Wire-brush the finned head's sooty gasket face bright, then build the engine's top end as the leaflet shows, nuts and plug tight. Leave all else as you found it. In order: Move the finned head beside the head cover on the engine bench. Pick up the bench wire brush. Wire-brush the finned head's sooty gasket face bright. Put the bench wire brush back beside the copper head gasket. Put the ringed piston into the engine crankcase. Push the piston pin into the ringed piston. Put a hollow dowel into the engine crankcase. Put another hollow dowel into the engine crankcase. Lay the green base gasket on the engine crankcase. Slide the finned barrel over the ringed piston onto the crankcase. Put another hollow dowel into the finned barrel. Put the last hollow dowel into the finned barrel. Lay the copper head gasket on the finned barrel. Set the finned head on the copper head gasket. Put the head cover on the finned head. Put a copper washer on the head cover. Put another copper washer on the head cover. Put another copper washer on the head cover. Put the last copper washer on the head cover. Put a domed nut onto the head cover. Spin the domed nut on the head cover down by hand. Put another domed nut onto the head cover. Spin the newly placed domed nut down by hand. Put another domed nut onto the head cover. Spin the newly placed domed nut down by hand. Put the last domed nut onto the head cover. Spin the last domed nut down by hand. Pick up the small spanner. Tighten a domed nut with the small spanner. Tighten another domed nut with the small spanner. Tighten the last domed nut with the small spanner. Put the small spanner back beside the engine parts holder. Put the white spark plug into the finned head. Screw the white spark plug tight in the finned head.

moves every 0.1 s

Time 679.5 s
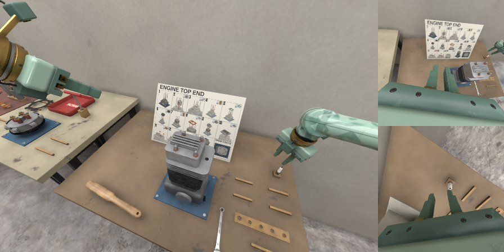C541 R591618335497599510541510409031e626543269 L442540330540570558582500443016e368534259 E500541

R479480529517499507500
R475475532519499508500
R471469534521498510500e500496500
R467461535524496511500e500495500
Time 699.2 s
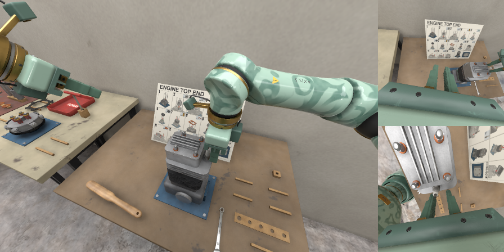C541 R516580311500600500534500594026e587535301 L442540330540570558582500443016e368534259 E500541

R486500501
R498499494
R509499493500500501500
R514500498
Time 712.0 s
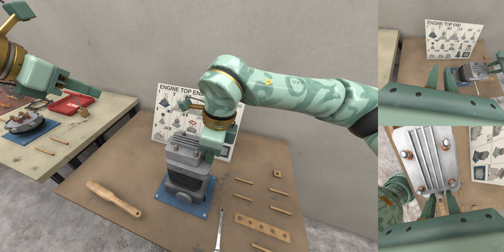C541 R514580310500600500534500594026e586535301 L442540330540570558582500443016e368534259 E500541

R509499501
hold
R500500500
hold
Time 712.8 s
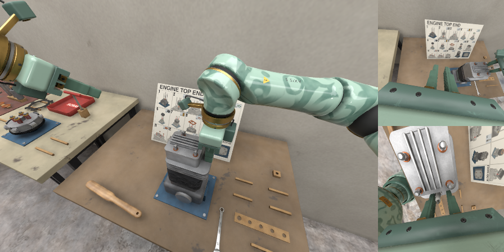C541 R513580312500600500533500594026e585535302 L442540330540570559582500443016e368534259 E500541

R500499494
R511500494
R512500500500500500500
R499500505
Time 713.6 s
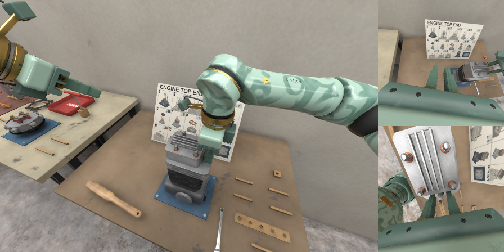C541 R514580310500600500534500594026e585534302 L442540330540570558582500443016e368534259 E500541

R512500500
R499500504
R487500506
R490499500
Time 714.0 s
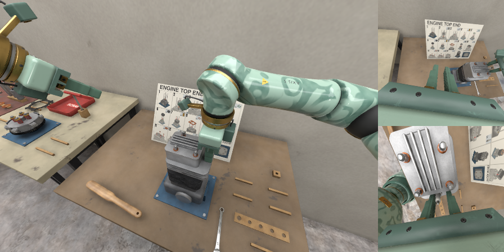C541 R513581312500600500533500594026e585536302 L442540330540570558582500443016e368534259 E500541

R501499494
R511499494
R512500499
R499500505
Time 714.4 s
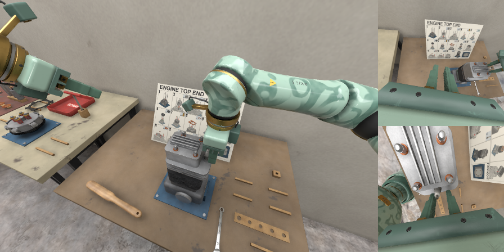C541 R516581311500600500534500594026e587536301 L442540330540570558582500443016e368534259 E500541

R487500506
R490499500
R500499494
R510500495
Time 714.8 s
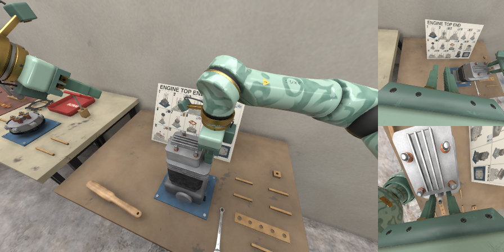C541 R514581311500600500534500594026e585535302 L442540330540570558582500443016e368534259 E500541

R512500500
R500500505
R487499506
R490499499
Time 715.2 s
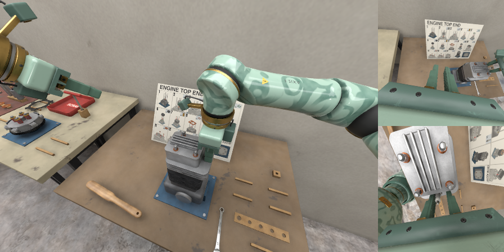C541 R513581312500600500533500594026e585535302 L442540330540570558582500443016e368534259 E500541

R501499493
R511500494
R512500500
R499500505
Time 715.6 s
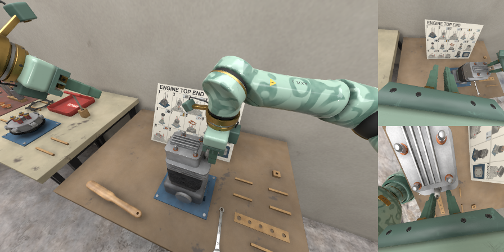C541 R516581311500600500534500594026e587535301 L442540330540570558582500443016e368534259 E500541

R487500506
R490499499
R500499494
R510499495
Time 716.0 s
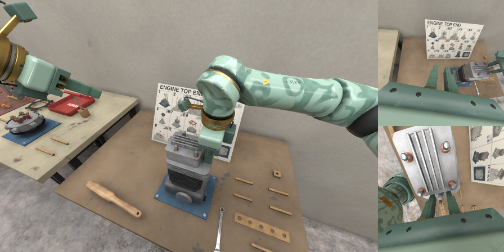C541 R514581310500600500534500594026e585535302 L442540330540570558582500443016e368534259 E500541

R512500500
R500500505e499503501
R487500506
R490500500
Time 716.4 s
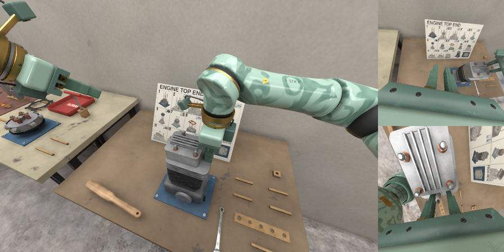C541 R513580312500600500533500594026e585535302 L442540330540570558582500443016e368534259 E500541

R500500494
R510499494
R512499500
R500499505
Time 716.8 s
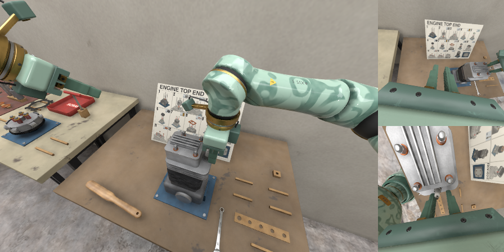C541 R516580311500600500534500594026e587535301 L442540330540570558582500443016e368534259 E500541

R487500506
R489500500
R500500494
R511500494
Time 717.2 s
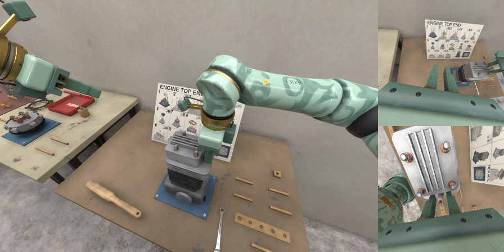C541 R514580310500600500534500594026e585535302 L442540330540570558582500443016e368534259 E500541

R512499500
R500499505
R487500506
R490500499
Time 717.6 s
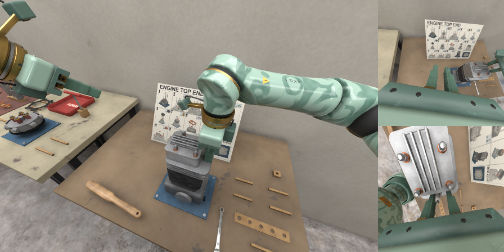C541 R513580312500600500533500594026e585535302 L442540330540570558582500443016e368534259 E500541

R500500493
R511499494
R512499500
R500499505
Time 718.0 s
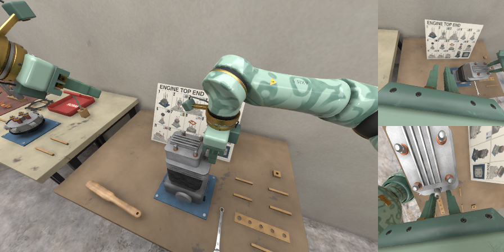C541 R516580311500600500534500594026e587535301 L442540330540570558582500443016e368534259 E500541

R487500506
R490500500
R500500494
R510500494
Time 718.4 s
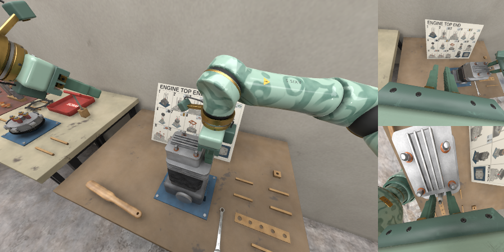C541 R514580310500600500533500594026e585535302 L442540330540570558582500443016e368534259 E500541

R514499499
R509500502
R503500501
hold
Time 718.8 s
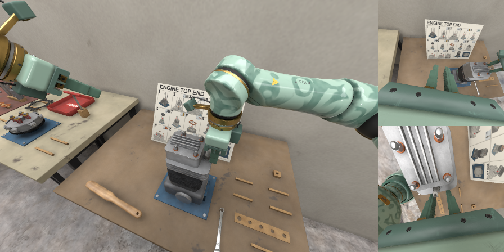C541 R517580311500600500534500594026e588535301 L442540330540570558582500443016e368534259 E500541

hold
R500500497500493500500e499503500
R499502496500486500497
R495502497500483500500
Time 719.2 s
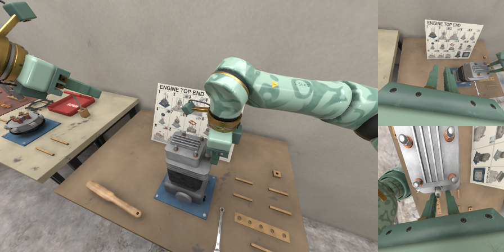C541 R517581310500600500521500598023e588536301 L442540330540570558582500443016e368534259 E500541

R491502500500484499500
R491501502500488499500
R493500502500492500500
R496500501
